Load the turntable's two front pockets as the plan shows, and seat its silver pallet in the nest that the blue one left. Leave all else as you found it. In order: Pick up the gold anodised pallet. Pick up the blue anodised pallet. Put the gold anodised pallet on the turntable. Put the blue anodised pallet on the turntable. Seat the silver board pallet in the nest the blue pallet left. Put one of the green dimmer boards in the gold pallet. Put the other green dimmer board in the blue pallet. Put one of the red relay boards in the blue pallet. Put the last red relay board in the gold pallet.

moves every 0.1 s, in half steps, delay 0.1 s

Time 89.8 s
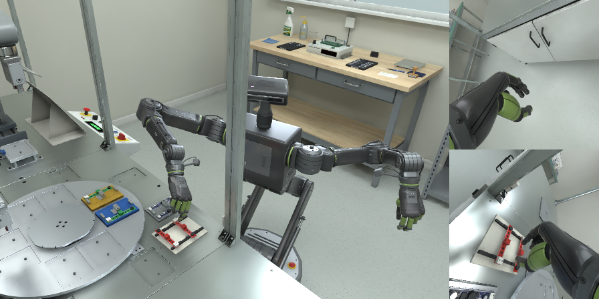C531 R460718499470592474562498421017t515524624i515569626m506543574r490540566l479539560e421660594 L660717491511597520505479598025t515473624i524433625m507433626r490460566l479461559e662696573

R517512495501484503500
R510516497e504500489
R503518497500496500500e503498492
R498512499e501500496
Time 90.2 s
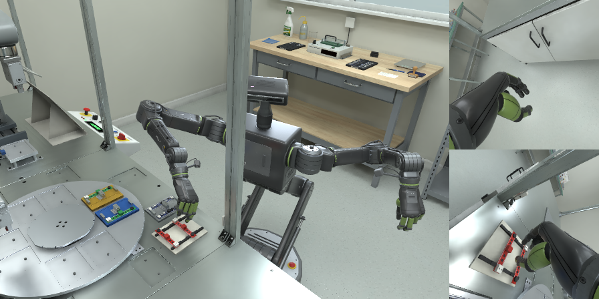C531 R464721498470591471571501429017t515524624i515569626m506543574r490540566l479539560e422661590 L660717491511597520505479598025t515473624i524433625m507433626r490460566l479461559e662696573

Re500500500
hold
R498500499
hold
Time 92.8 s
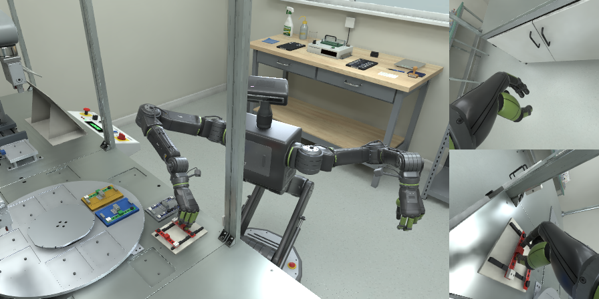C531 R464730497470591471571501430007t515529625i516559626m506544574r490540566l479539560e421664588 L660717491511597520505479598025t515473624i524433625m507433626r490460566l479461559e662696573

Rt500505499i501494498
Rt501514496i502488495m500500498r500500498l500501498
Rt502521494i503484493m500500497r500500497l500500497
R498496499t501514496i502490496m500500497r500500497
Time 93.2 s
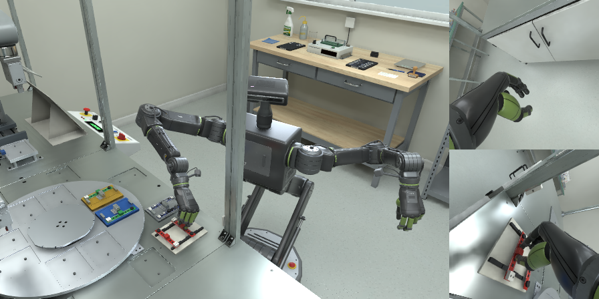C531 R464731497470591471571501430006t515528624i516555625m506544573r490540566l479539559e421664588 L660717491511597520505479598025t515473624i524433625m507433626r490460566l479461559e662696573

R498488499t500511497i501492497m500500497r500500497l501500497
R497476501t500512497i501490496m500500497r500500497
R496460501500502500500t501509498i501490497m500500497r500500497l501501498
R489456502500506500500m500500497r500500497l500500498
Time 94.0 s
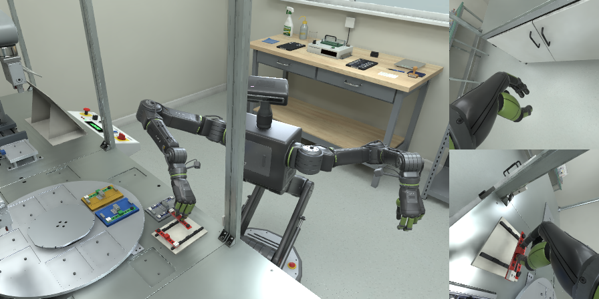C531 R461721498469591473565500424005t515529624i516555626m507544566r490540559l479540553e421661592 L660717491511597520505479598025t515473624i524433625m507433626r490460566l479461559e662696573

R447498517501534498500m500501498r499501499l500501499e499492527
R443498518501534498500
R441498517499536497500
R441496517499536497500r500501499l500501499
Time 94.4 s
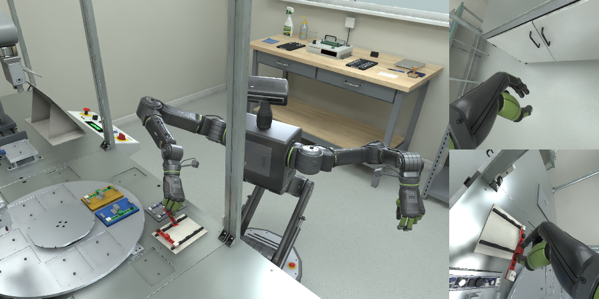C531 R450720502465592481545499411006t515529624i516555626m507545563r490542557l479541552e421660598 L660717491511597520505479598025t515473624i524433625m507433626r490460566l479461559e662696573

R441496517501536498500
R441498517501536498500
R439498516501538498500e498498516
R439498516501538498500e499498515
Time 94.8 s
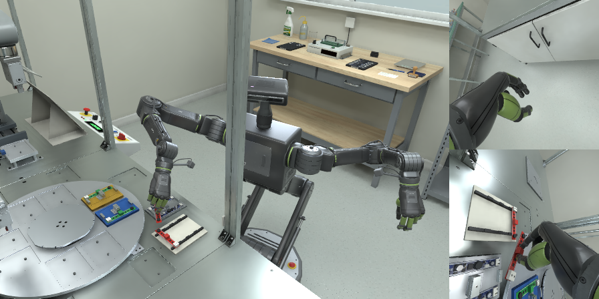C531 R438719507463592490519497402006t515529624i516555626m507545563r490542556l478542551e419662604 L660717491511597520505479598025t515473624i524433625m507433626r490460566l479461559e662696573

R439496516499536497500e499500515
R441498517499536497500e500502513
R441496517501538498500e499500508
R441498517501536498500e500500506
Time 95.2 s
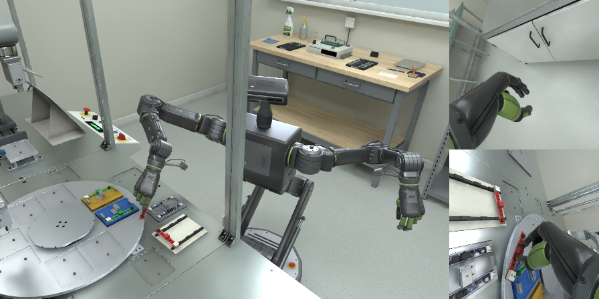C531 R425719511464593499492496400006t515529624i516555626m507545563r490542556l478542551e419662607 L660717491511597520505479598025t515473624i524433625m507433626r490460566l479461559e662696573

R439496516501536498500
R438498518501536498500
R438498518499538497500e493518502
R441498517499536496500e494518500
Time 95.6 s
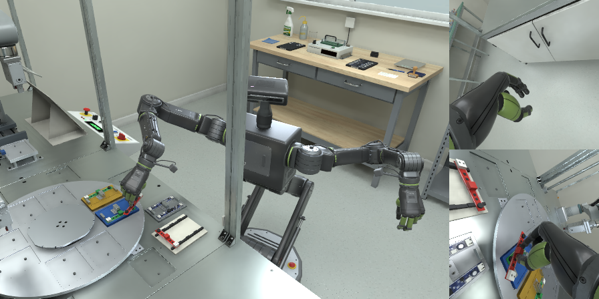C531 R412718515467594509465496406006t515529624i516555626m507545563r490542556l478542551e419662608 L660717491511597520505479598025t515473624i524433625m507433626r490460566l479461559e662696573

R441498517501536496500
R443498516501534498500
R448498513501530498500
R457500512501526498500
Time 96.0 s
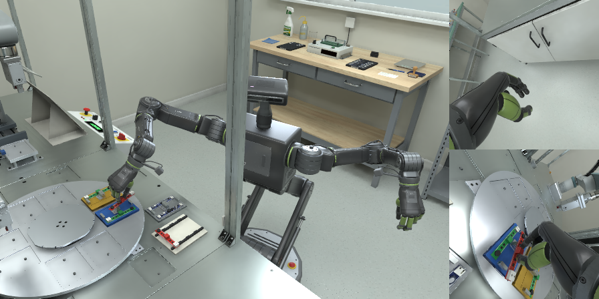C531 R400717520473595516441497419006t515529624i516555626m507545563r490542556l478542551e418665608 L660717491511597520505479598025t515473624i524433625m507433626r490460566l479461559e662696573

R465502509500522500500
R475514506500516500500
R484530503
R491536501500504500500
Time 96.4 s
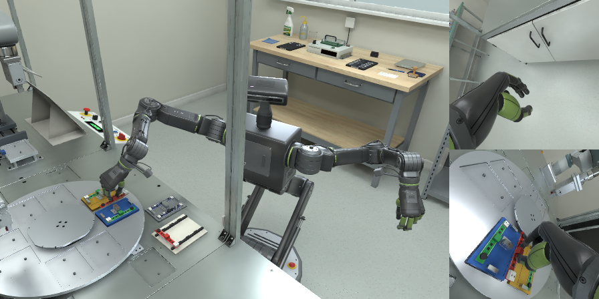C531 R393718522477595520429498430006t515529624i516555626m507545563r490542556l478542551e418665606 L660717491511597520505479598025t515473624i524433625m507433626r490460566l479461559e662696573

R496530501
R498518499500500500500
hold
R498502499
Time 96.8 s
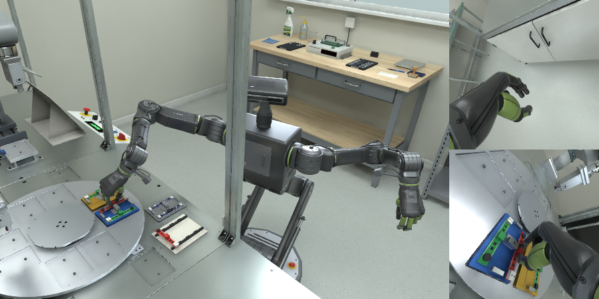C531 R392725522477595521428498431006t515529624i516555626m507545563r490542556l478542551e417668606 L660717491511597520505479598025t515473624i524433625m507433626r490460566l479461559e662696573

hold
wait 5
R497502497497502501500
R493506495497502503500
R495508496t502510498i501491497
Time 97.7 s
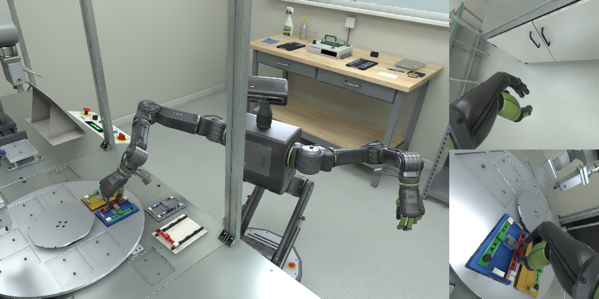C531 R392725522476595520427496431006t515529624i516555626m507545563r490542556l478542551e417668606 L660717491511597520505479598025t515473624i524433625m507433626r490460566l479461559e662696573

R496506499499502502500
R498504499
R498504499500500500500
R498504499
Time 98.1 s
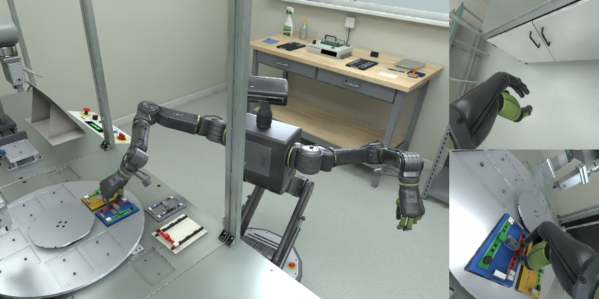C531 R391726522475595519427495432006t516529624i516556626m507545563r490542556l478542551e417668605 L660717491511597520505479598025t515473624i524433625m507433626r490460566l479461559e662696573

R496504501e497512503
R496502501501500503500e497512497
R496502501505500504500
R499504497510500508500
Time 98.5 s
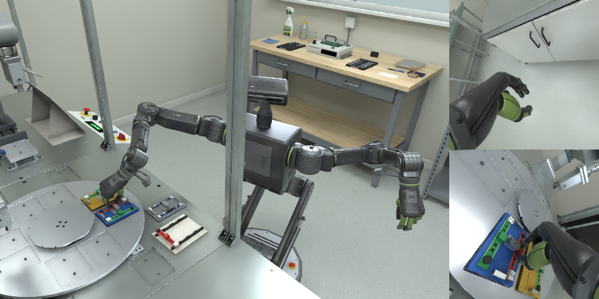C531 R391727522474595520427495432006t516529624i516556626m507545563r490542556l478542551e417670606 L660717491511597520505479598025t515473624i524433625m507433626r490460566l479461559e662696573

R501504496513500511500
R501504496509500510500
hold
R498502499500500500500
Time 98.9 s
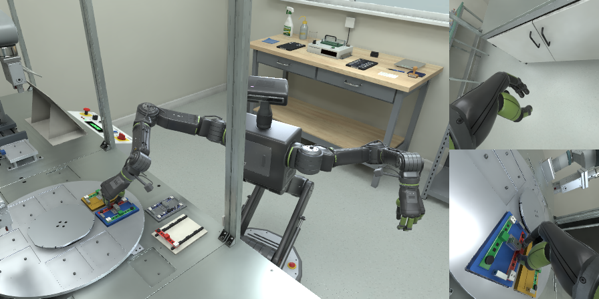C531 R391727522468591527427495431006t515529624i516556626m507545563r490542556l478542551e417669602 L660717491511597520505479598025t515473624i524433625m507433626r490460566l479461559e662696573

hold
Rt501507498i501493497
Rt500502499i500498499
R498500499t500499500i500501500
Rt500497500i499503500
Rt500495500i499505500
Rt500490500i499515499m500498503r500500503l500499504
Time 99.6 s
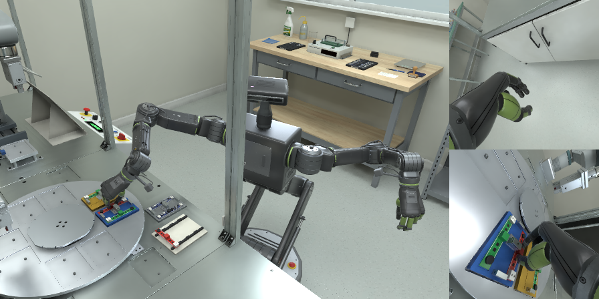C531 R391727522469591526427495431008t515528624i516558626m507545563r490542556l478542551e417669601 L660717491511597520505479598025t515473624i524433625m507433626r490460566l479461559e662696573

Rt500492500i499511499m500497505r500499504l500499503
Rt500496500i500507500m500500506r500498507l501498505
Ri500501500m500500506l500500503
Rt500502500m500501506r500500503l500500503
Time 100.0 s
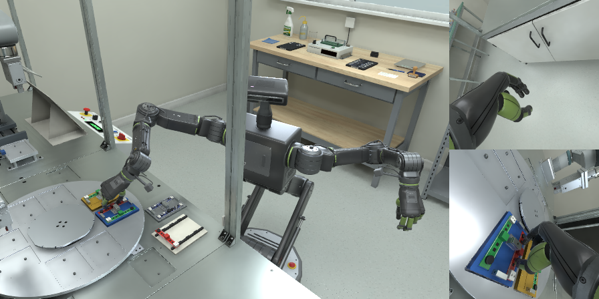C531 R391727522469591526427495431022t515519624i515570625m507543568r490541561l478540554e417669601 L660717491511597520505479598025t515473624i524433625m507433626r490460566l479461559e662696573

R498498499t500504500i500499500r500500502l500500502
R498496499r500500502
R498494499t500503500l500500501
R500486500r500500501l501500501
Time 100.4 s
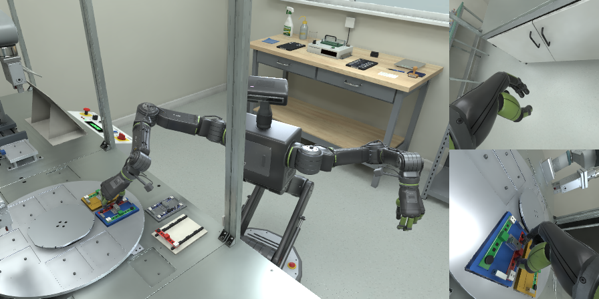C531 R391726522469591526427495431019t515523624i515570625m507543573r490541565l478540558e417669602 L660717491511597520505479598025t515473624i524433625m507433626r490460566l479461559e662696573

R501474498
R503460497500498500500
R506454496500494500500l500499501
R513466492500488500500
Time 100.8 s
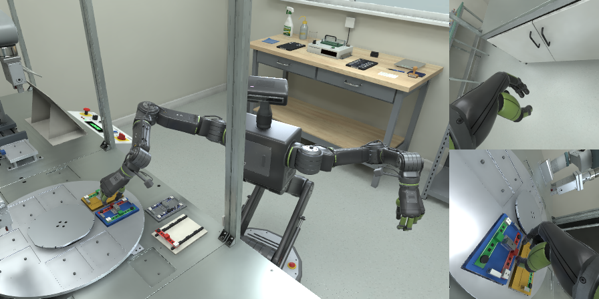C531 R392721522468591526428495431018t515524624i515570625m507543574r490541566l479540559e418667602 L660717491511597520505479598025t515473624i524433625m507433626r490460566l479461559e662696573

R522482487502482501500
R533496480502476501500e504488501
R539500474502468501500
R544502473502464501500
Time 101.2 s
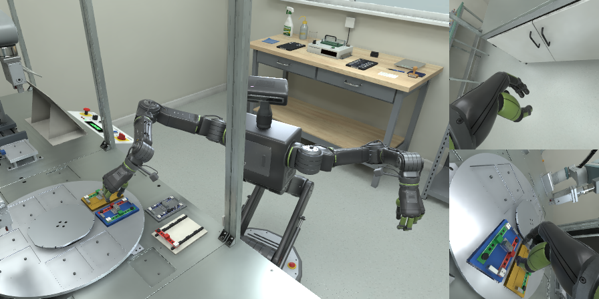C531 R396716519465591523437495423018t515524624i515570625m507543574r490540566l479539559e418665603 L660717491511597520505479598025t515473624i524433625m507433626r490460566l479461559e662696573

R546502474500464500500
R546502472500464500500
R546502472500464500500
R546502472502462501500
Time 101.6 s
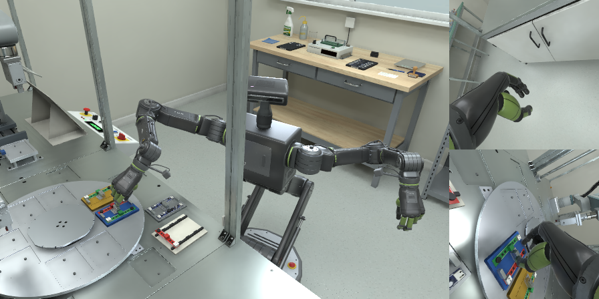C531 R406716513459590513460495409018t515524624i515570625m507543574r490540566l479539559e418665603 L660717491511597520505479598025t515473624i524433625m507433626r490460566l479461559e662696573

R544502473502464501500
R544502471500464500500e502496494
R546502472500464500500e503494492
R546500474500462500500e501500492
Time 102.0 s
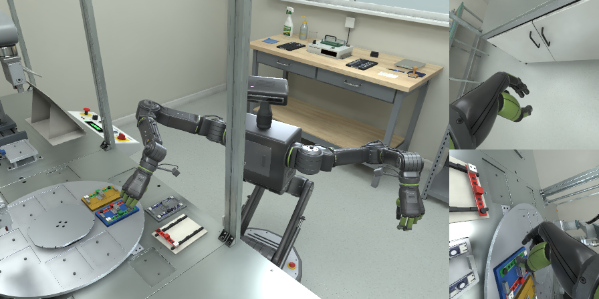C531 R416717506456590503486496401018t515524624i515570625m507543574r490540566l479539559e418665602 L660717491511597520505479598025t515473624i524433625m507433626r490460566l479461559e662696573

R544500473500462500500e501500490
R544502473500464500500
R544502471502464501500
R544502471502464501500
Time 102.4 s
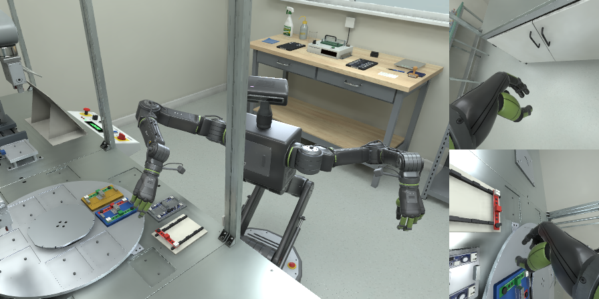C531 R427717500456589491514497401018t515524624i515570625m507543574r490540566l479539559e419665599 L660717491511597520505479598025t515473624i524433625m507433626r490460566l479461559e662696573

R542502472500464500500
R544502473500464500500
R544502473500464500500e504500478
R542500472500462500500e505500474
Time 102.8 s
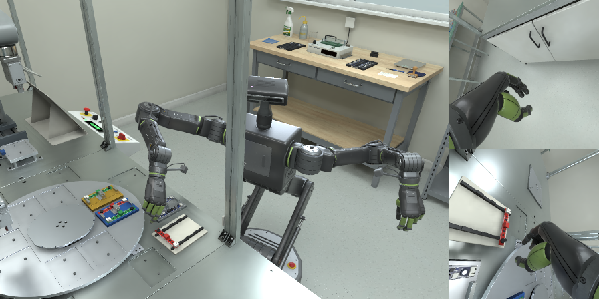C531 R437718494459589481540499408018t515524624i515570625m507543574r490540566l479539559e419665595 L660717491511597520505479598025t515473624i524433625m507433626r490460566l479461559e662696573

R539500474500464500500e505504474
R536502477500468500500e505506474
R530502481502474501500
R522506485500480500500
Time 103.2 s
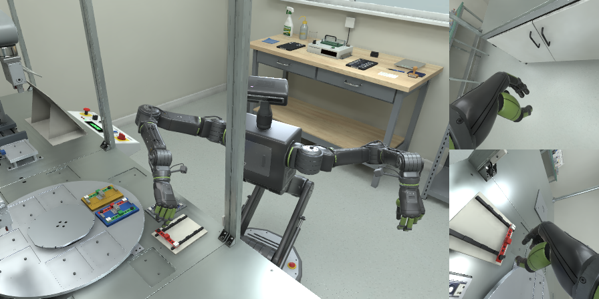C531 R446718488464589471562500422018t515524624i515570625m507544574r490540566l479539559e420666589 L660717491511597520505479598025t515473624i524433625m507433626r490460566l479461559e662696573

R519514488501484498500
R509518493501490498500
R501518496
R498510499500498500500
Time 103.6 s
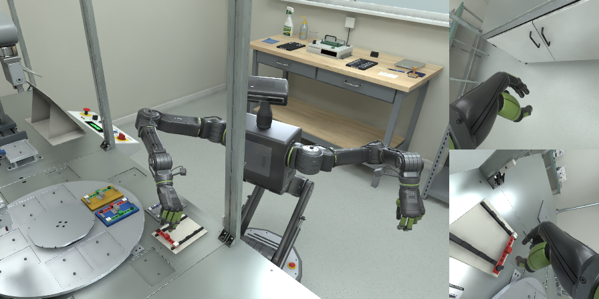C531 R451720485468589468571501430018t515524624i515570625m507543574r490540566l479539559e421668586 L660717491511597520505479598025t515473624i524433625m507433626r490460566l479461559e662696573

hold
hold
hold
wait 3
R496510499
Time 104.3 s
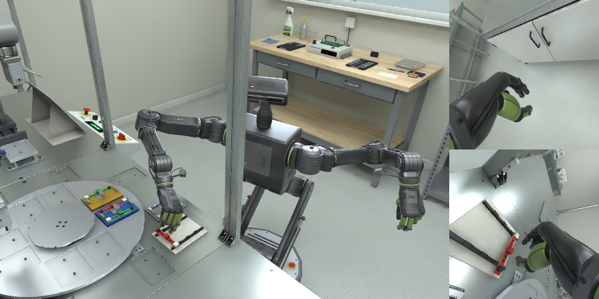C531 R451722485468589468572501430018t515524624i515570625m507543574r490540566l479539559e420669585 L660717491511597520505479598025t515473624i524433625m507433626r490460566l479461559e662696573

R494520498500502500500
R494530498501502498500
R494532498
R494528498
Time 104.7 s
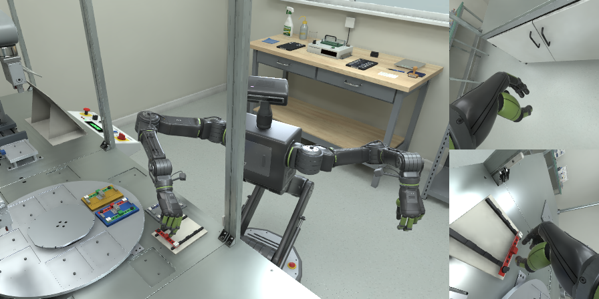C531 R450726485468589468571501430018t515524624i515570625m507544574r490540566l479539559e420671585 L660717491511597520505479598025t515473624i524433625m507433626r490460566l479461559e662696573

R496522501
R497516501
R498510499
R498504499
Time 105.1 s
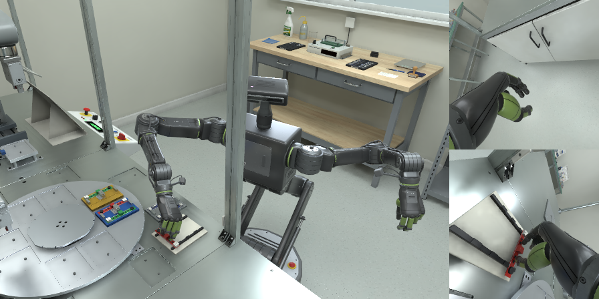C531 R450731485468589468571500430018t515524624i515570625m507543574r490540566l479539559e420673584 L660717491511597520505479598025t515473624i524433625m507433626r490460566l479461559e662696573

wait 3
Rt500505500i500495500
hold
Ri500494500
Rt501504500i501494500
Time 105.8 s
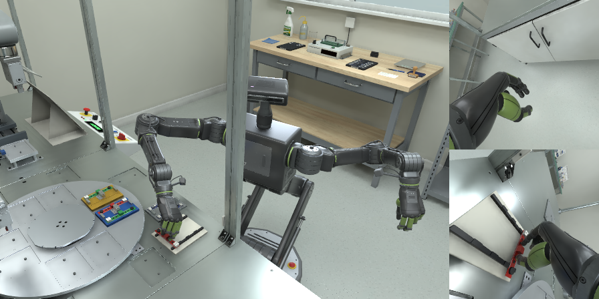C531 R450731484468589468571500430012t515528624i515566626m507544574r490540566l479539559e420673584 L660717491511597520505479598025t515473624i524433625m507433626r490460566l479461559e662696573

Rt501504500i501494500
Rt500504500i501493500
Rt500499500i501493500
Ri501493500
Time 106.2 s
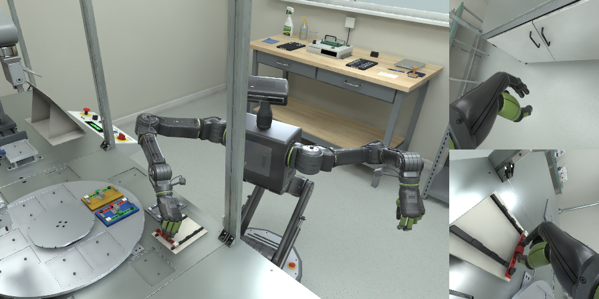C531 R450731485468589468571500430006t515531625i516560626m507544574r490540566l479539559e420673584 L660717491511597520505479598025t515473624i524433625m507433626r490460566l479461559e662696573

Rt500504499i501494498
Rt501514497i502489496m500500498r500500498l500501499
Rt502522494i503484493m500500497r500500497l501500497
Rt502523492i503481492m500500497l501501497
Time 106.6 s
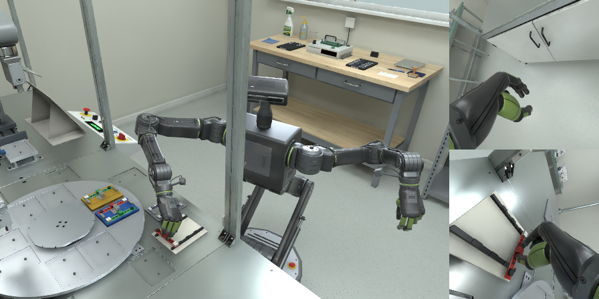C531 R450731485468589468571500430005t515531625i516557626m507544573r490541565l478539559e420673584 L660717491511597520505479598025t515473624i524433625m507433626r490460566l479461559e662696573

Rt502522492i503480491m500500497r500500497
R498494499t502519494i503482493m500500497r500500497l501500498
R498484499t502520493i504480492m500500497l500500498e504484501
R497466501t502518494i503482493m500500497r500500497l500500498
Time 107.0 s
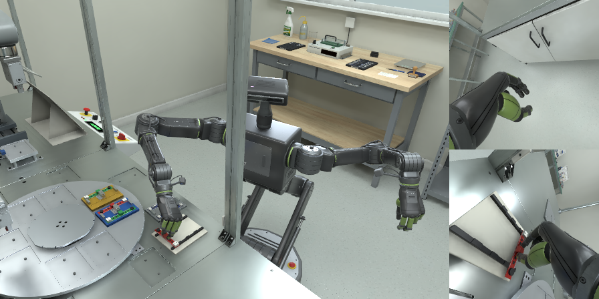C531 R450730485468589468571500430004t515532624i516557626m507544569r490540561l479540555e420673584 L660717491511597520505479598025t515473624i524433625m507433626r490460566l479461559e662696573

R497454503500504500500t501512497i501488496m500500497l500500498
R487458508500510500500t502510497i499489496m500500497r500501497l500501498
R478468515498514499500m500500497l500501498
R467484520499520497500m500501498
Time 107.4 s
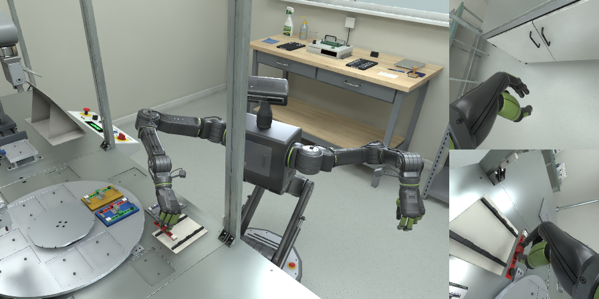C531 R449722486467589470568500426004t515532624i516558626m507544565r490541558l479540553e420669586 L660717491511597520505479598025t515473624i524433625m507433626r490460566l479461559e662696573

R460494524501526498500m500501498r499501499l500501499
R453498530501530498500
R448496532501534498500
R447498536501536498500r500501499e495492538
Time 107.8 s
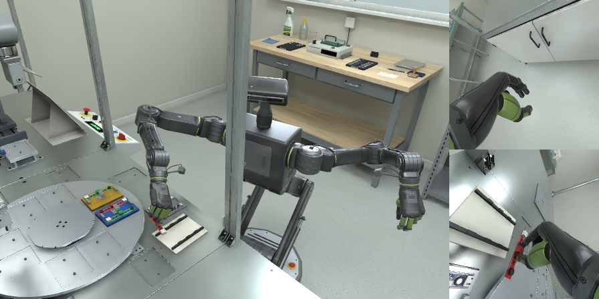C531 R440720492463590476552499415005t515532624i516558626m507545563r490542557l478541551e419667593 L660717491511597520505479598025t515473624i524433625m507433626r490460566l479461559e662696573

R445496535499536497500e497490537
R443496535499538497500e495498537
R445498535501538498500e495504532
R445498535501538498500e496504530
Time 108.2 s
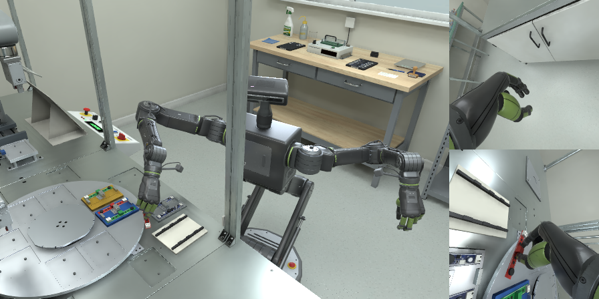C531 R428719500460590486527497404005t515532624i516558626m507545563r490543556l478542551e418666601 L660717491511597520505479598025t515473624i524433625m507433626r490460566l479461559e662696573

R443498535501536498500e498502529
R443496535501536498500e499502527
R442496537501538496500e498504525
R443496535501538498500e498502523
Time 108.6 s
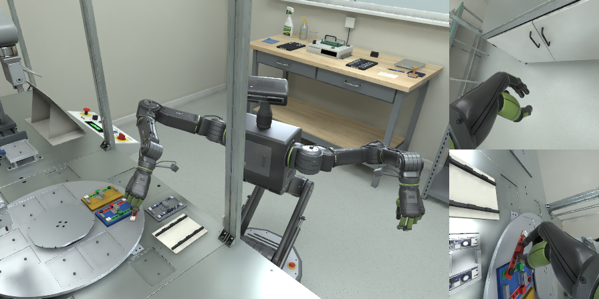C531 R416719509459591497499496400005t515532624i516558626m507545563r490543556l478542551e417667607 L660717491511597520505479598025t515473624i524433625m507433626r490460566l479461559e662696573

R443498535501536498500e500502519
R443498535501536498500e500502517
R443496535501538498500
R443498535501538498500
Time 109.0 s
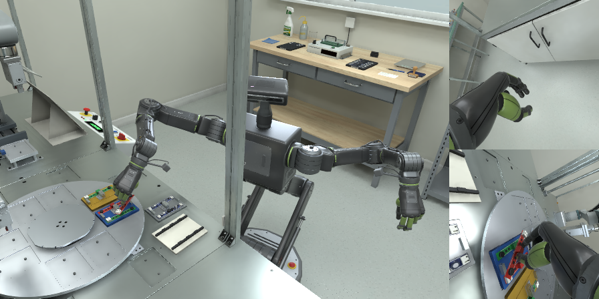C531 R404718517462592508472496404005t515532624i516558626m507545563r490543556l478542551e417668612 L660717491511597520505479598025t515473624i524433625m507433626r490460566l479461559e662696573

R443498535499536497500t502512497
R443498535499536497500t501511497i501490497
R443498535501536498500
R449498530501534498500
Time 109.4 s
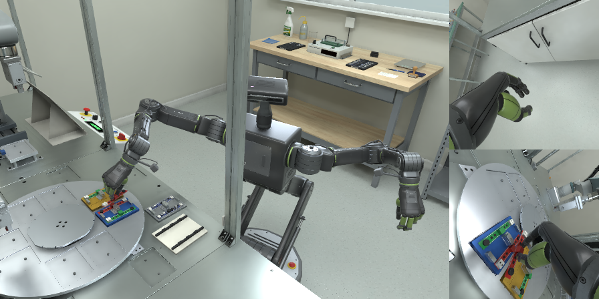C531 R393717525467593516447496415005t515532624i516558626m507545563r490543556l478542551e417669615 L660717491511597520505479598025t515473624i524433625m507433626r490460566l479461559e662696573

R454498526501530498500e502494501
R465500521501522498500
R471504517501518498500
R480522510501512498500
